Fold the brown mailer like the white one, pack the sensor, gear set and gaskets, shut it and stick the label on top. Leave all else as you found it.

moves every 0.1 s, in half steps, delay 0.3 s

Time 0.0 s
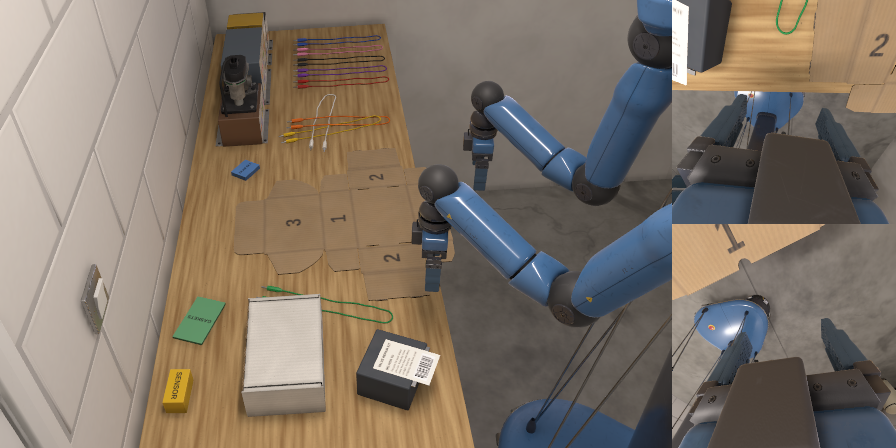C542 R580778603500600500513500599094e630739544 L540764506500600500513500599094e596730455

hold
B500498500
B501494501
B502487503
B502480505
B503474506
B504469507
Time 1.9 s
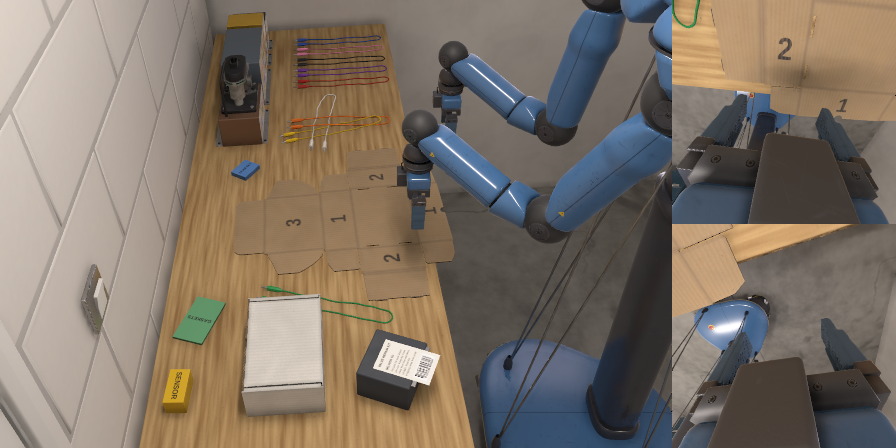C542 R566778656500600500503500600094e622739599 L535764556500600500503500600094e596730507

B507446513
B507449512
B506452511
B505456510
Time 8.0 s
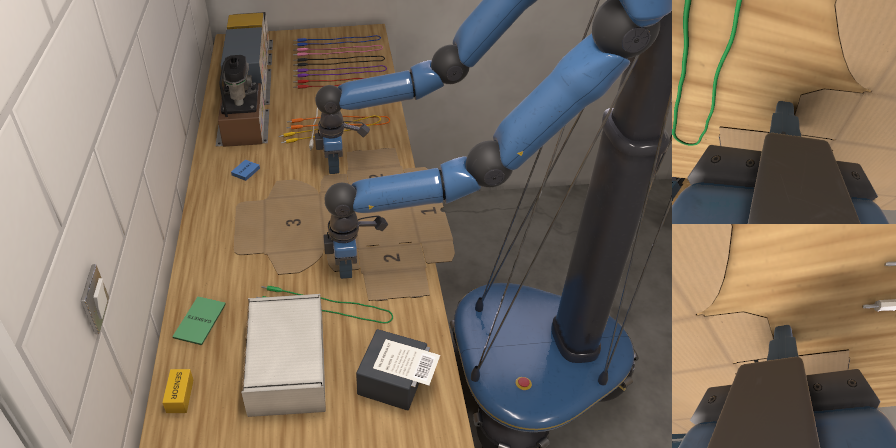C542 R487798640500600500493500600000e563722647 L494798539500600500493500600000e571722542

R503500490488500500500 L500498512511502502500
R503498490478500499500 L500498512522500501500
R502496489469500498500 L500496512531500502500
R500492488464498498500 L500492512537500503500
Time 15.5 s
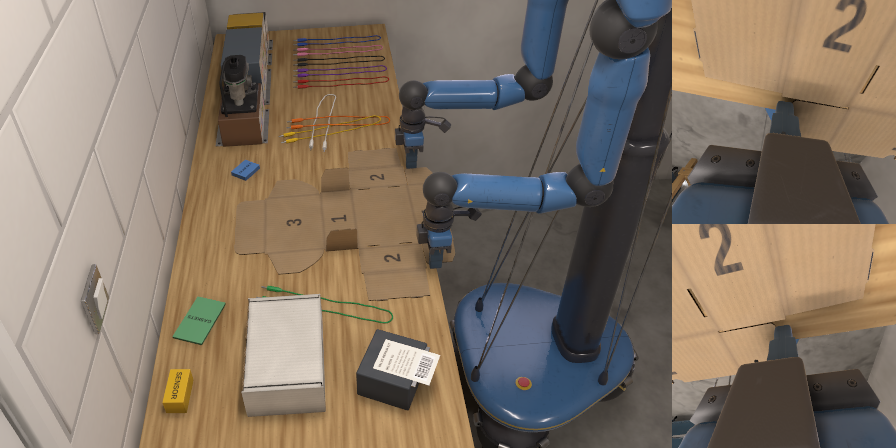C542 R541798642500600501494499600000e620740652 L547798544500600499493501600000e627740544

R500488488460498498500 L500488512540500502500
R501484487460500498500 L499484513540500502500
R503480483460500498500 L500480516540500502500
R502478480460500498500 L500478521539502504500
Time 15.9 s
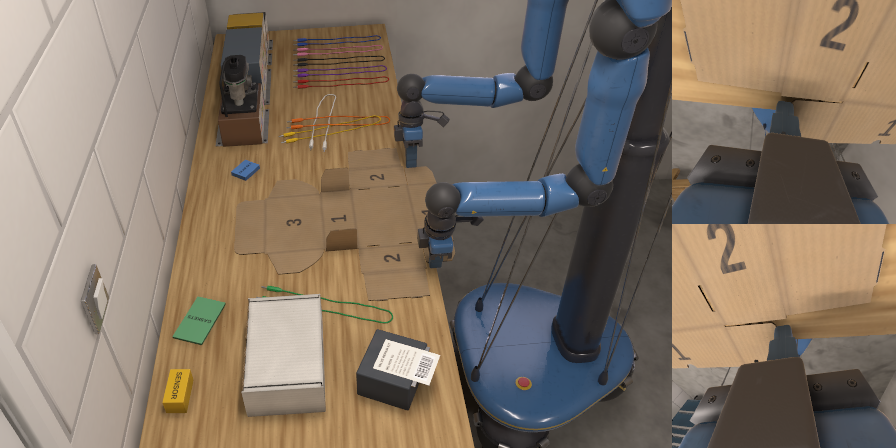C542 R541797642501598482494518598000e620740652 L547797545499598518493482598000e627740545

R504476477463500497500 L499476522537502503500
R503478474467500497500 L498478527534500501500
R503482471480498498500 L500482528521500500500
R504484470 L499484530
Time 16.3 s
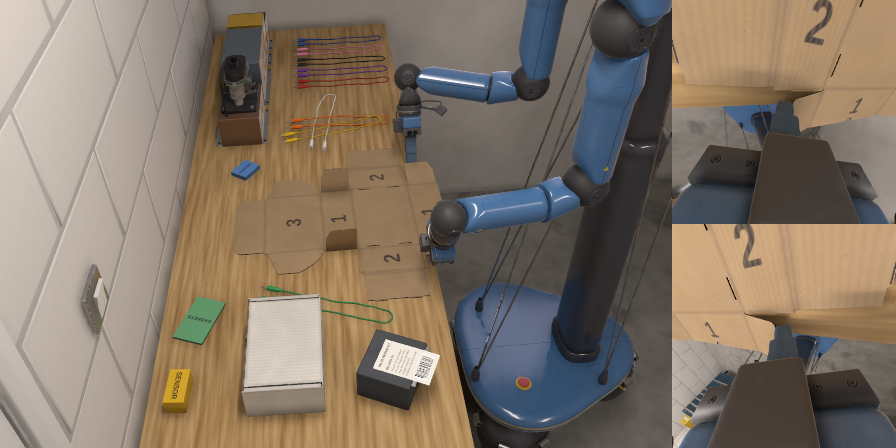C542 R541793640503589455495545589000e617740652 L547793546496589545494455589000e625740544

R504486465504500500500 L498486536496500500500
R504492461513500501500 L499490541485500498500
R501490459522500501500 L497490542478500499500
R502490460527500502500 L497492542473500498500
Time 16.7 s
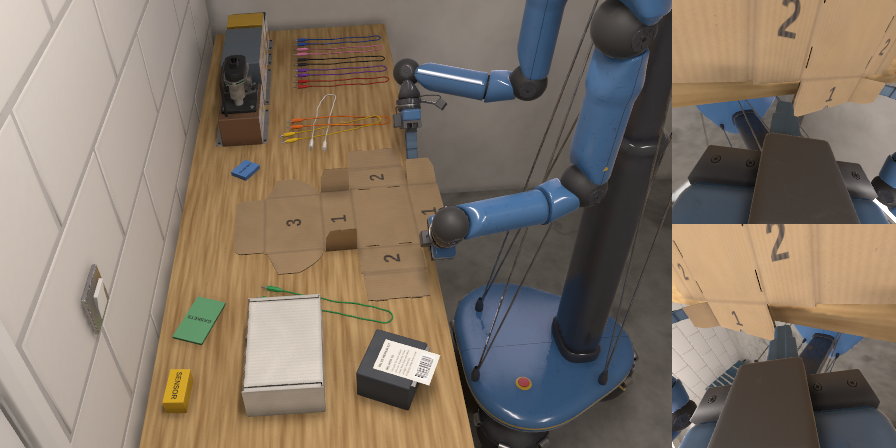C542 R541787636503582442495558581000e616740652 L546787550496582558495442581000e624740544

R504494461526500503500 L498496540473500498500
R503500463521500503500 L497500537478500499500
R502504469512500500500 L497506537
R501506475 L498512536498500499500
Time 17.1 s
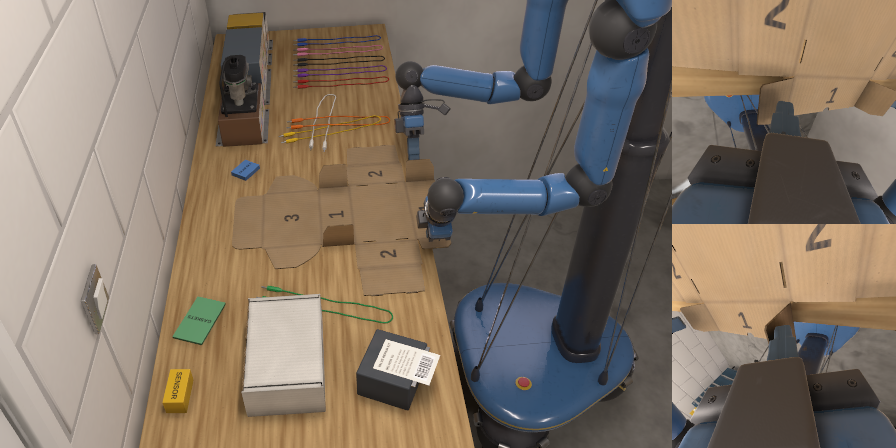C542 R541785627503590456494544590000e619740652 L546785559497590544494456590000e627740545

R501508482500500500500 L498518536497500501500
R502506485 L496522535496500500500
R503504488 L499526530494500499500
R502504489500500500500 L499526525494500499500
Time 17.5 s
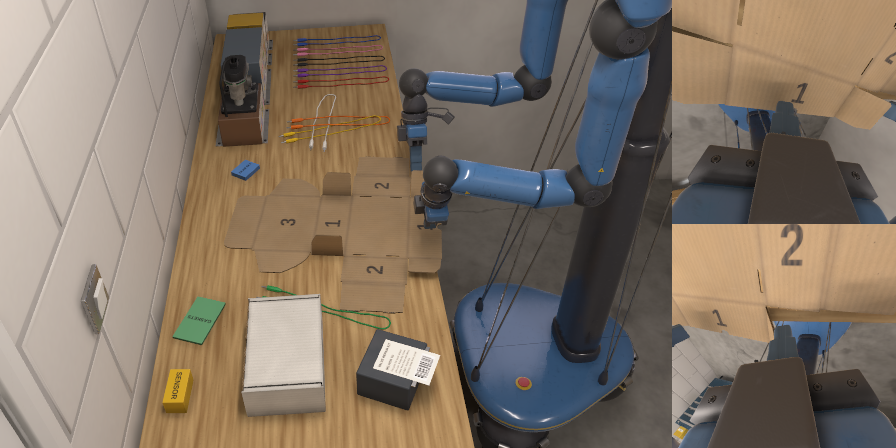C542 R542786620502594466494534594000e619740652 L545786568498594534494466594000e626740544

R501504491 L498524527496500500500
L497522526497500501500
L498516515497500501500
R499498502502500501500 L501506503
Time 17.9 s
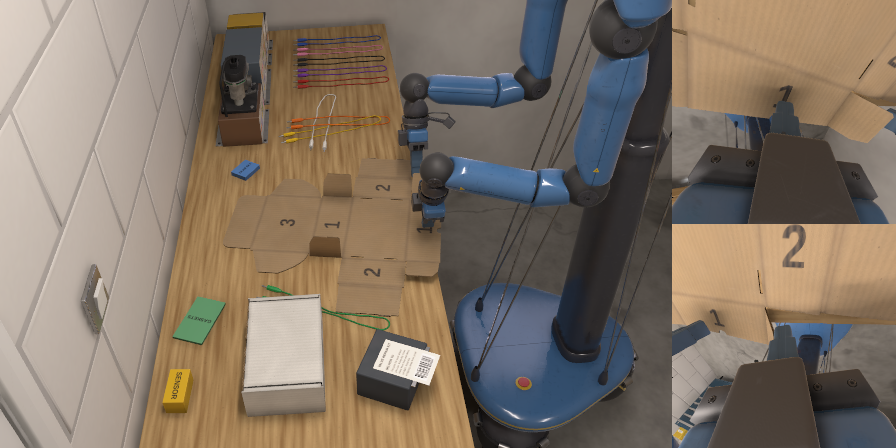C542 R542787617502594466494534594000e619740652 L545792575498596529493471595000e625740544

R498490515506500501500 L502488480496500500500
R498484531509500501500 L504470461493500500500
R497490545 L503460451496500500500
R497500554 L504460445
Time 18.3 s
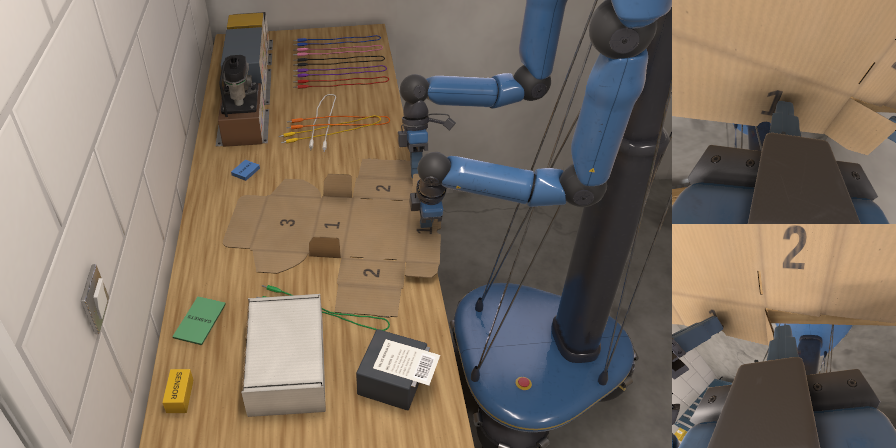C542 R542787617502594467494533594000e619740652 L545796578498596527493473596000e624740544

R496516562 L505476436
R496528562 L505492436
R499520538 L502498460
R500506512 L501500487
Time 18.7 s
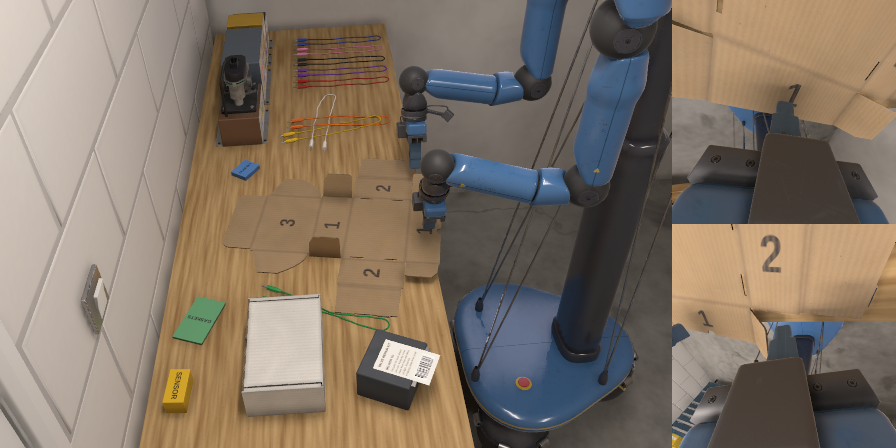C542 R541785626502595470494530595000e619740652 L545788568498597524494476597000e625740544

L501500498
R500500500
R501500498503502499500 L495502501500502500500
R507500483512508500500 L469508505496508500500
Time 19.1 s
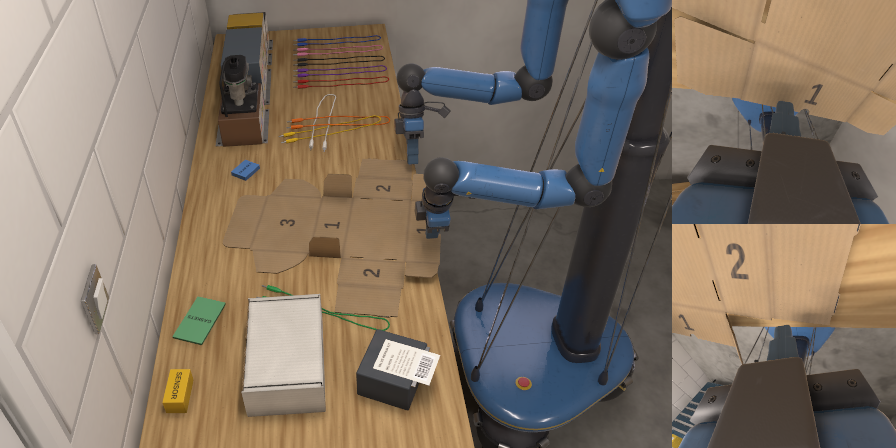C542 R541789635502595470494530595000e620740652 L546787559498597524493476597000e626740544

R514500469523514500500 L439516509491514499500
R515498462526518499500 L426518513490518501500
R513498461526518499500 L426520513490520501500
R511500460526518499500 L437528510491518499500
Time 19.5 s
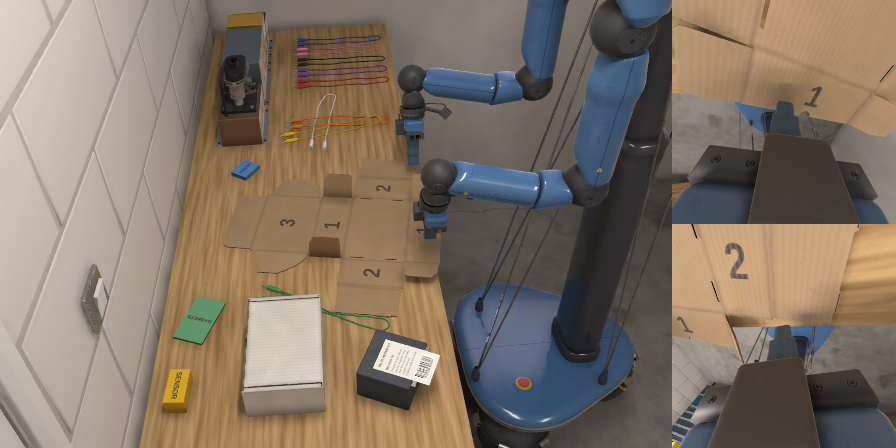C542 R542789633501597474497526597000e620740652 L543788559499597523496477597000e623740544

R507498460522516501500 L452536507493514500500
R505498468512510500500 L475534504496510502500
R501498478 L493526500
R498492480496500500500 L501514498
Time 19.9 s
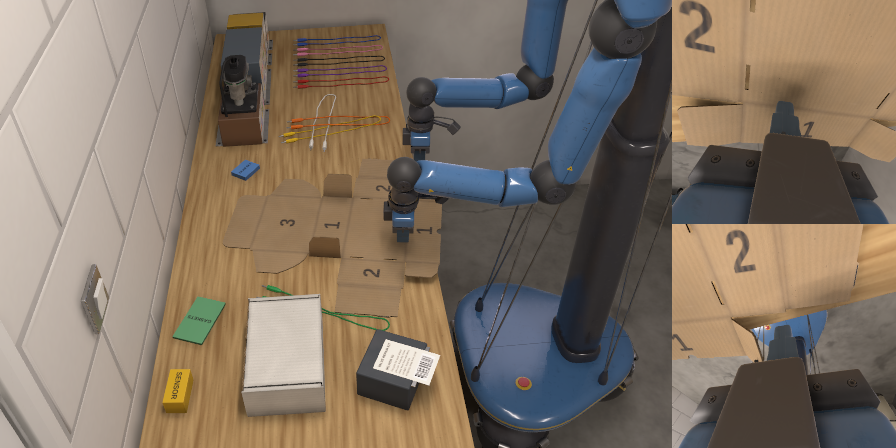C542 R545789624500600495510505599000e620740653 L527793562502599516510484598000e606738546

R495488476490498501500
R493490473483498502500
R493490473476500502500
R493492473473500503500
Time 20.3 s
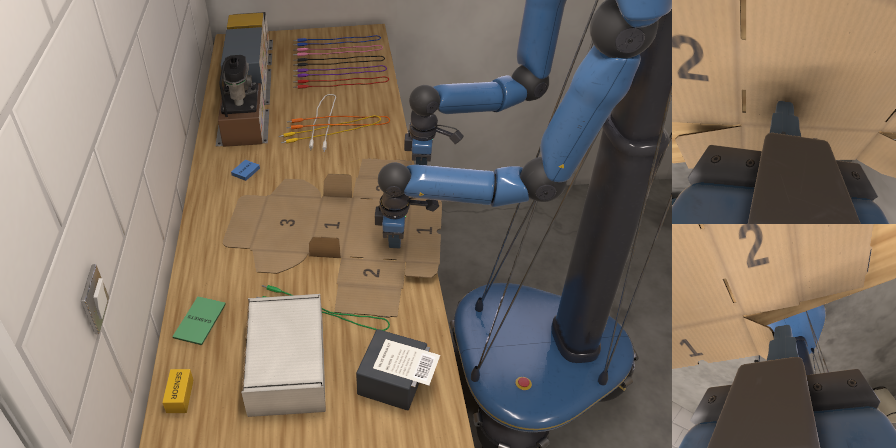C542 R545788619499600500515501599000e617740652 L524797562501599514515486598000e602737546

R495492469473500503500
R494496462475500504500
R491500456475500504500
R492504461485500503500
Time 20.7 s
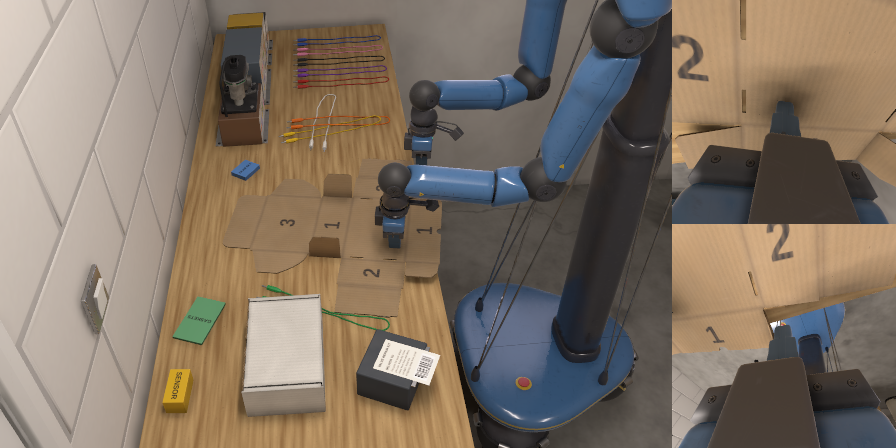C542 R544786613498599483514517598000e619740652 L524797562502599514515486598000e602737546

R494506471
R495506476498500499500
R495506481
R495506485500500500500
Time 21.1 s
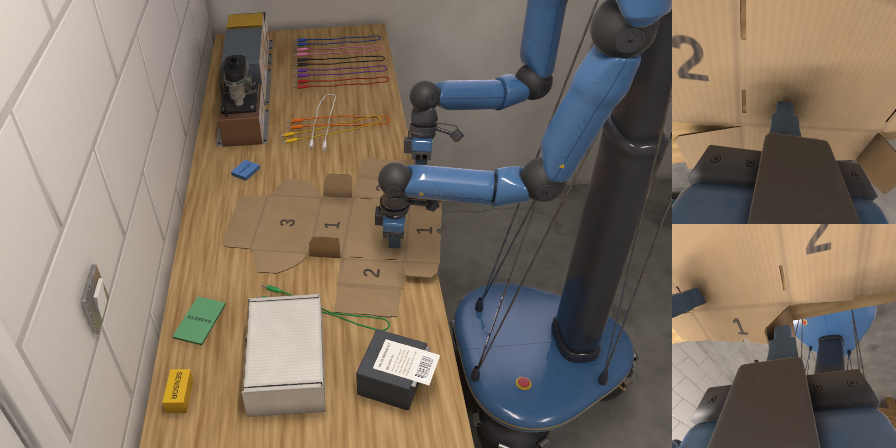C542 R543786604495594467513533593000e619740653 L524797562501599514515486598000e602737546

R495504488
hold
R496502495
R498502496
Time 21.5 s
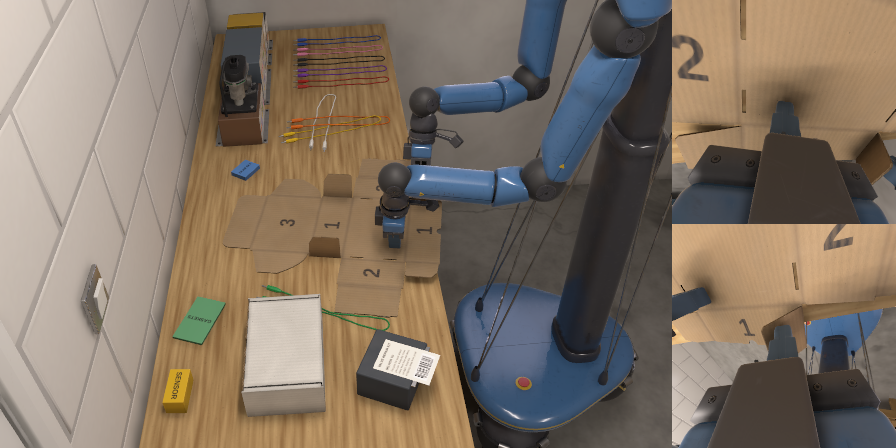C542 R542787600495594467513534593000e618740652 L524797562502599514515486598000e602737546

R497500501503500499500
R501492514505500499500
R504486530508500498500
R505490544
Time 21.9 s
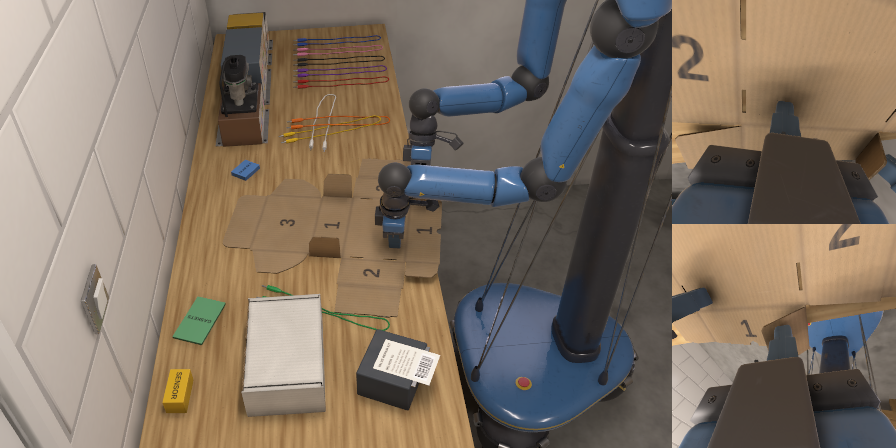C542 R542787599495594467513534593000e617740652 L524797562501599514515486598000e602737546

R504498549503500499500
R503502532
hold
hold
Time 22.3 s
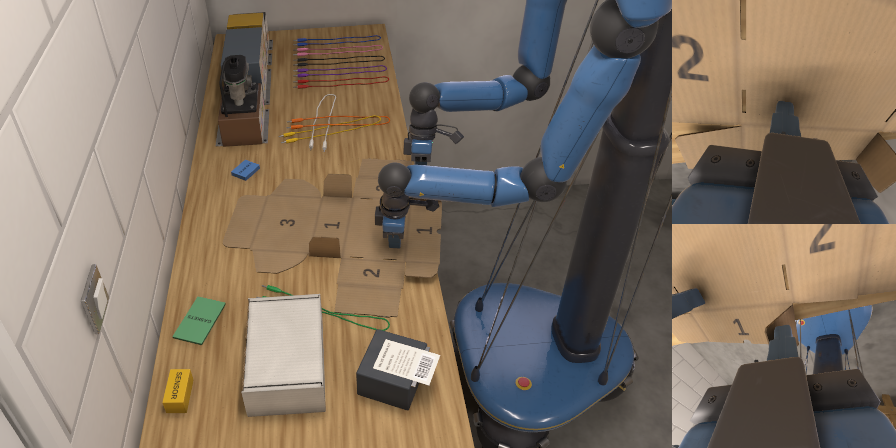C542 R543785605496596471513530595000e619740652 L524797562502599514515486598000e602737546

hold
hold
hold
R494502499
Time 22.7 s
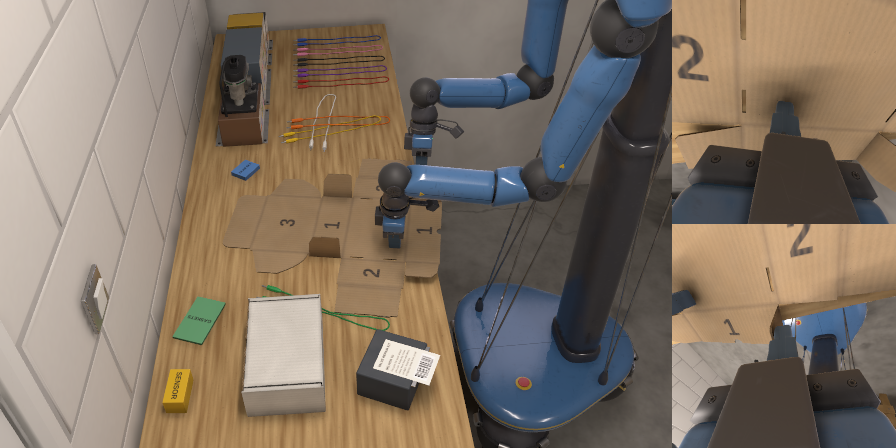C542 R544785610496596471514529595000e620740653 L524797562501599514515486598000e602737546

hold
R496502500
hold
hold
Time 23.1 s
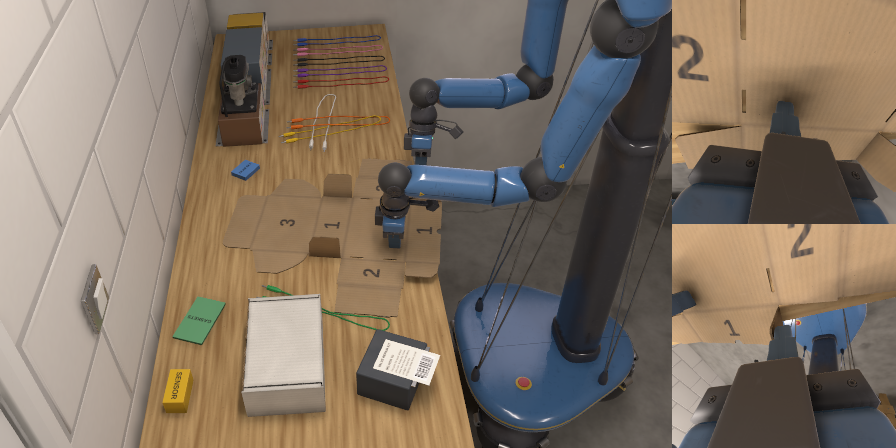C542 R543785609496596471513529595000e620740653 L524797562501599514515486598000e602737546

R496504528497500501500
R489506551492500502500 L502508497
R458498541490500501500 L506488482498498499500
R426490513490500501500 L511462465494498499500
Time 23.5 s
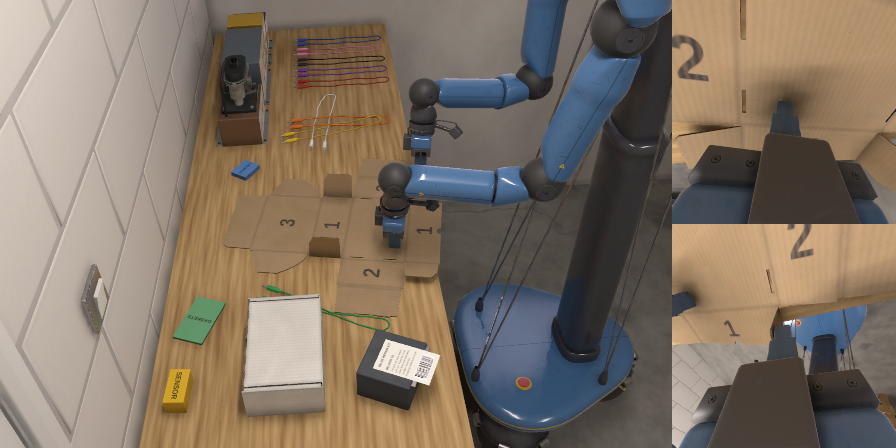C542 R543786610496596471513529595000e620740653 L524797562501599514515486598000e602737546

R415490483490500501500 L515452451493500500500
R424496460493500500500 L518456441495500501500
R436500440492502502500 L521466436495500501500
R445506427490502501500 L523476432493500500500
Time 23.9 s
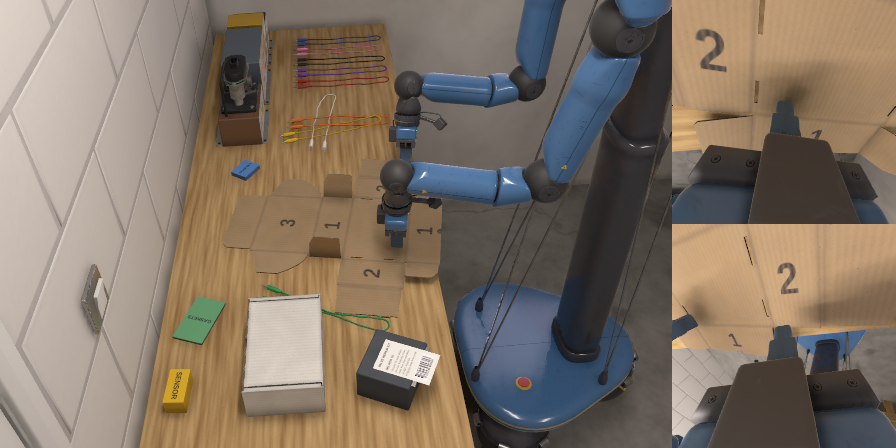C542 R532785617495593463513537592000e615740652 L525792557502599511514489598000e604737546

R451510425490500501500 L525490429493500500500
R450510423491500504500 L522502430493500500500
R453516422491500504500 L520516433493500500500
R456524424490500501500 L519528439493500500500
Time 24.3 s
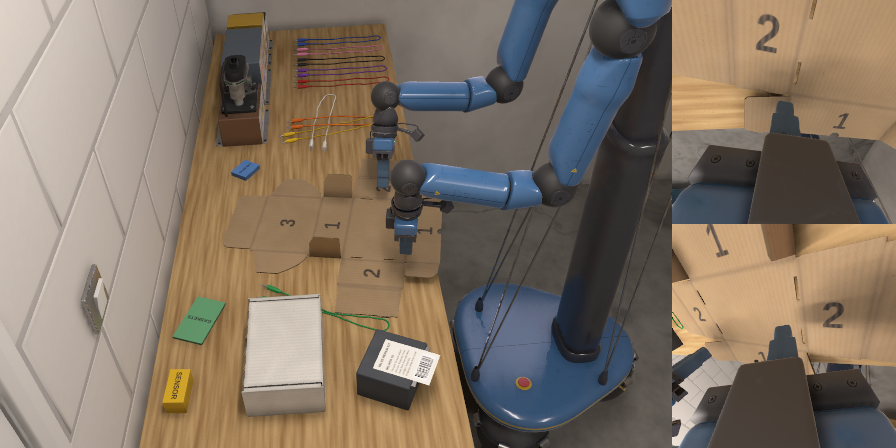C542 R517786603494590457513543589000e600738648 L530785543500600506514494599000e608738544

R464538431490500501500 L515544453494500499500
R475546444490500501500 L512552472496500500500
R487530470 L507534488
R498510492 L504510498497500501500
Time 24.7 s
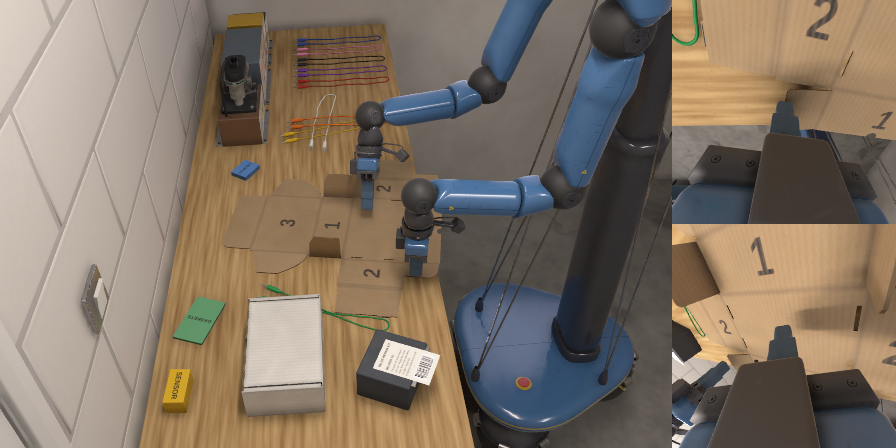C542 R507790586493587451512550586000e588734642 L534790528500600502514498599000e612739542

R503502499499500502500
R502500501
R507500500
R543500493
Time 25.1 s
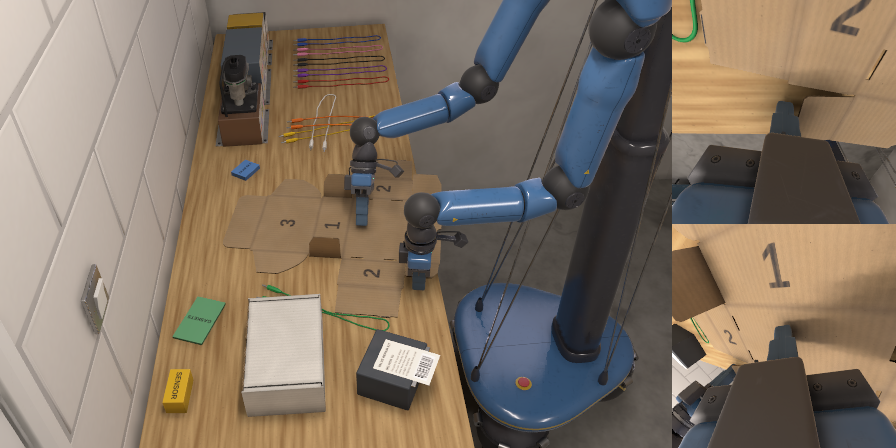C542 R504796580493585448512552584000e582732639 L535796526500600500514500599000e614739542

R583498488
R600496486
R596498486
R558512492 L501496505
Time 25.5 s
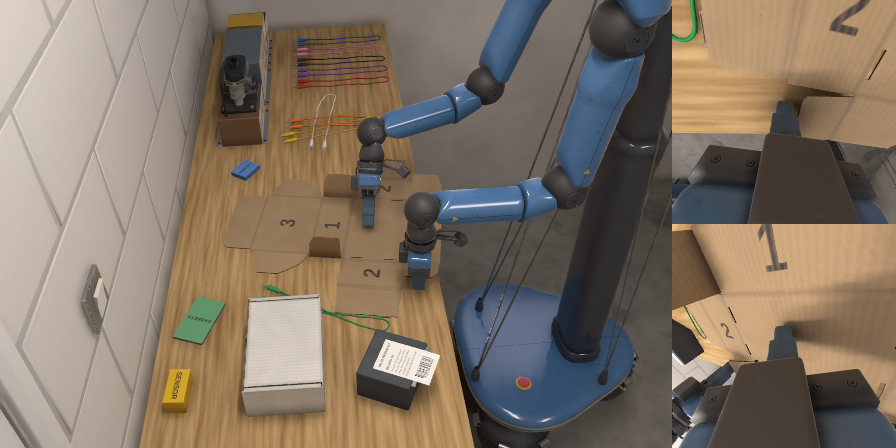C542 R511796579493585448512553584000e586733640 L535796526500600500514500599000e614739542

R518522497 L501498510
R500518500500500500500 L498502511
L498502511
R498512499 L500494512
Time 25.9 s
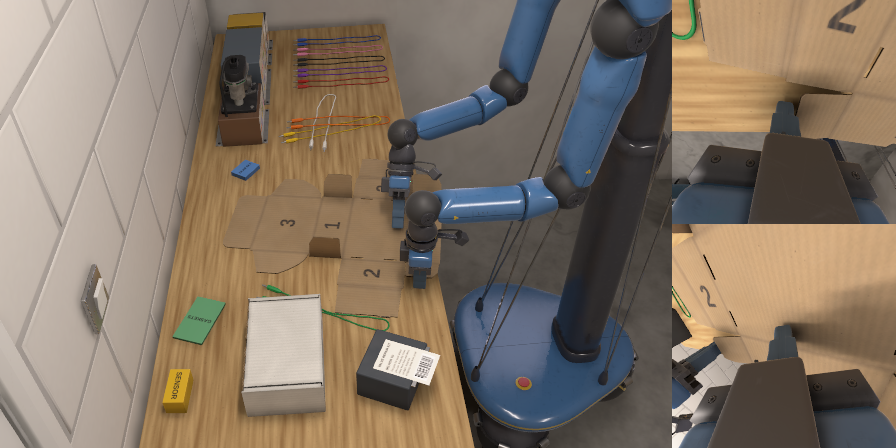C542 R527797577492585448512553584000e602738644 L536796527500600500514500599000e614739542

L500484516503500499500
L501476522507500500500
L502474529513500498500
L503476534518500497500
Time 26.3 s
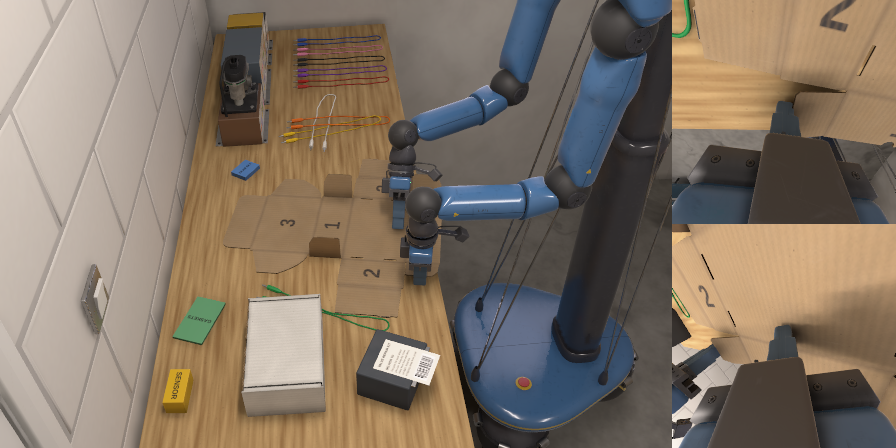C542 R527797577492585448512553584000e602738644 L536794528500600499514501599000e615739542

L503478539523500497500
L505484544527500497500
L505486544528500495500
L505492544528500495500
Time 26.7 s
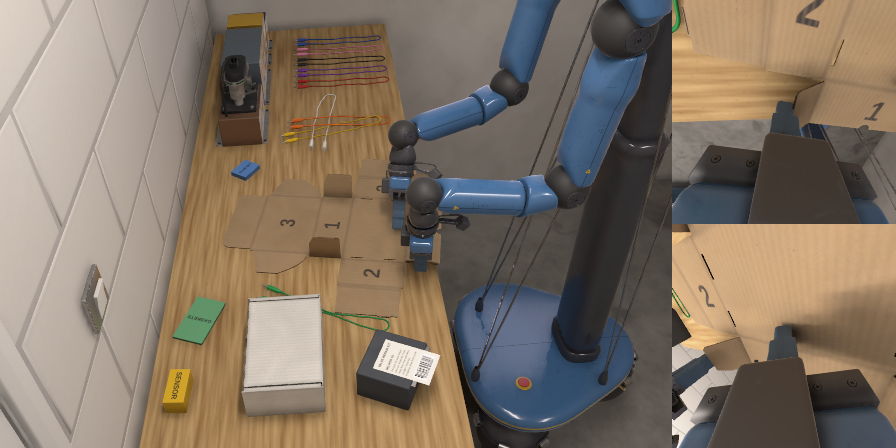C542 R527797577492585448512553584000e602738644 L537788534501600509514491599000e614739542

L504498546525500496500
L504504546515500497500
L504510541
L503516539500500500500
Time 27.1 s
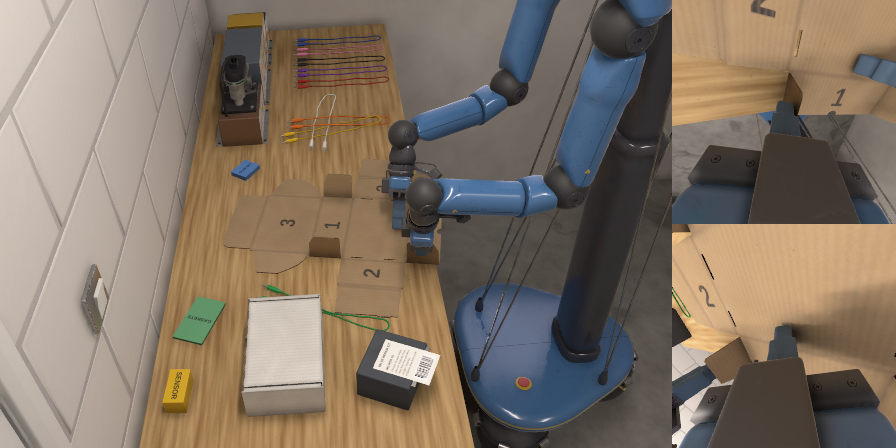C542 R527797577492585447512553584000e602738644 L538785544504596529513470595000e614739542

L502522536496500500500
L504526530495500501500
L502528524495500501500
L502528524496500500500
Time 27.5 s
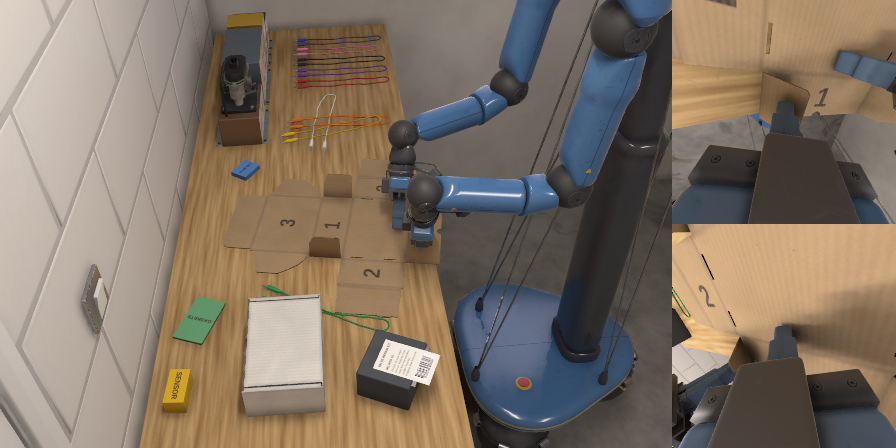C542 R527797577492585447512553584000e602738644 L540788553505594532513467594000e616739543

L501524526496500500500
L500518516497500501500
L499508502
L496488479496500500500
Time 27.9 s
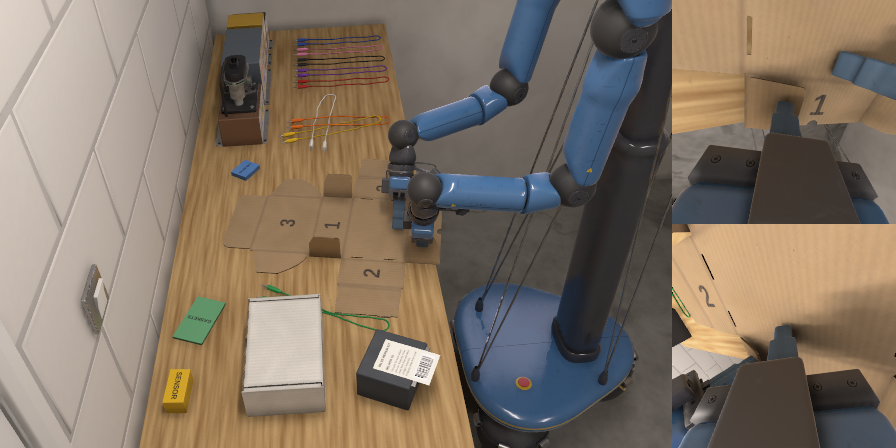C542 R527797577492585448512553584000e602738644 L541794559504596528513472595000e618740544

L493472459493500500500
L490462450
L490462446
L490476437
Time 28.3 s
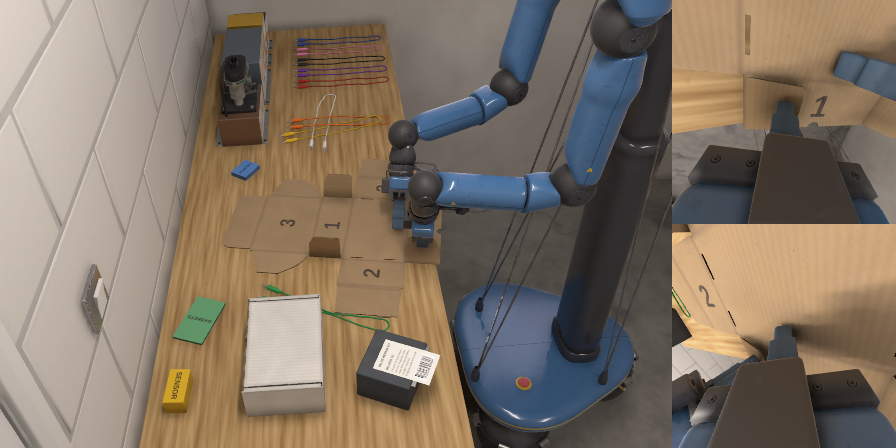C542 R527797577492585447512553584000e602738644 L540793558503597525514475596000e618740544

L488492433
L493500457498500499500
L496502486
hold
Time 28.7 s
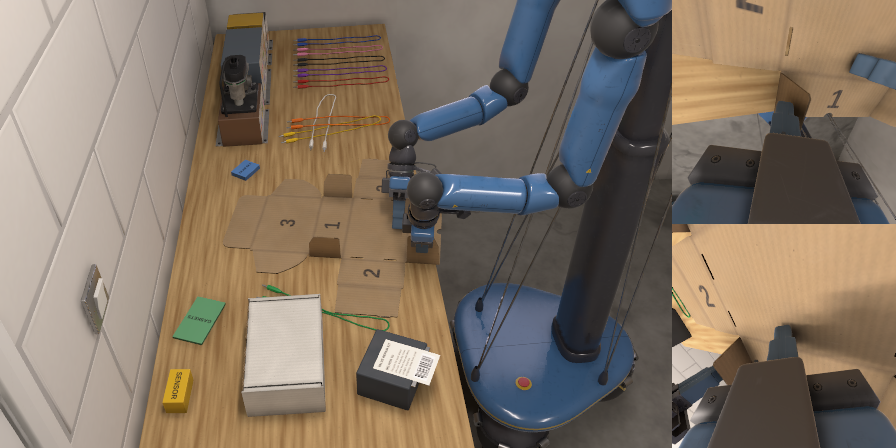C542 R527797577492585447512553584000e602738644 L539786545503597524514475596000e615739543

hold
hold
hold
L497502498
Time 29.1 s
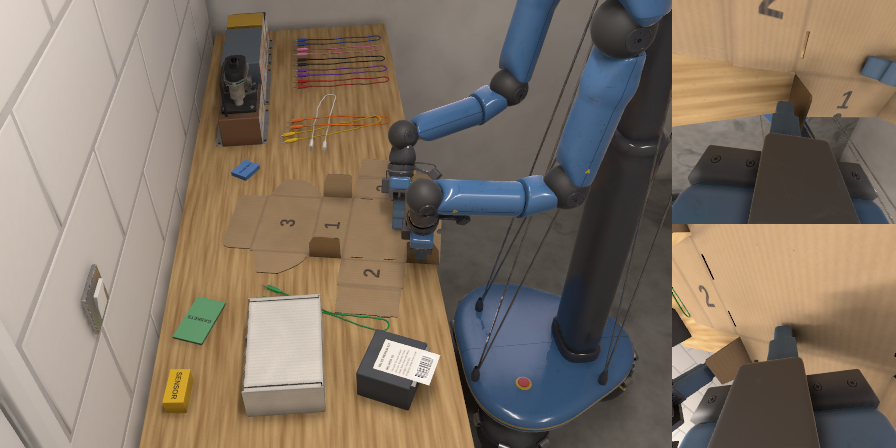C542 R527797577492585447512553584000e602738644 L538787541503597524514476596000e614739542

L494502499
L494502499
hold
hold
R486508501 L507462495491526511500
